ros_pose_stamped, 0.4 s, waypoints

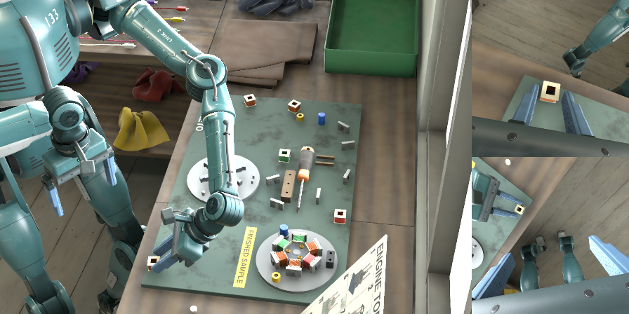R 408 -84 256, 0 0 -100, 0 -100 0, 110. L 470 16 36, -47 -53 -71, -75 67 0, 35. Base. Camera 1441 -524 1301, -58 46 -67, 65 76 -5
right_pose: {position: {x: 0.4081, y: -0.0840, z: 0.2563}, orientation: {x: 1.000, y: 0.000, z: 0.000, w: 0.000}}
right_gripper: {position: 0.1100}
left_pose: {position: {x: 0.4701, y: 0.0158, z: 0.0362}, orientation: {x: 0.378, y: -0.843, z: 0.156, w: 0.350}}
left_gripper: {position: 0.0352}
base: {forward: 0.0000, left: 0.0000, turn_left: 0.000}

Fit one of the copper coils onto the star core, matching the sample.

left_pose: {position: {x: 0.4686, y: 0.0149, z: 0.0356}, orientation: {x: 0.377, y: -0.844, z: 0.157, w: 0.346}}
left_gripper: {position: 0.0000}
base: {forward: 0.0000, left: -0.0001, turn_left: 0.000}
